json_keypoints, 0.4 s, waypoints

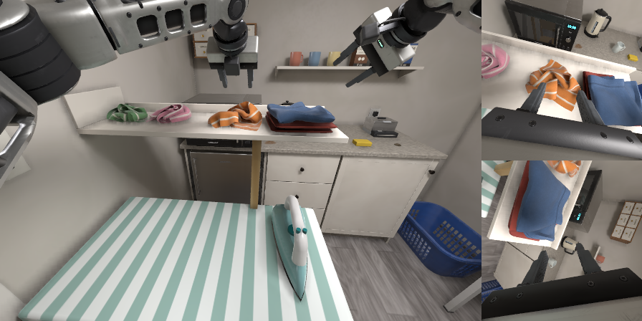R 694 -112 1364, 71 42 -57, 25 60 76, 55. L 653 165 1335, 72 10 -69, 15 -99 1, 59. Base. Head 14 29. Camera 128 23 1384, 85 22 -48, 25 -97 0
{"right": {"points": [609.6, -162.1, 1432.2, 684.9, -134.5, 1335.5, 703.9, -89.5, 1391.9]}, "left": {"points": [566.8, 153.1, 1418.3, 658.5, 126.0, 1335.7, 646.9, 204.5, 1335.2]}, "base": [0.0, 0.0, 0.000], "head": [0.249, 0.498]}

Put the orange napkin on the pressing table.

{"right": {"points": [538.2, -192.5, 1402.5, 605.7, -145.4, 1307.5, 630.6, -113.6, 1370.2]}, "left": {"points": [571.5, 132.2, 1381.6, 657.1, 103.8, 1295.4, 649.9, 171.1, 1292.8]}, "base": [0.0, -0.1, -0.001], "head": [0.257, 0.481]}
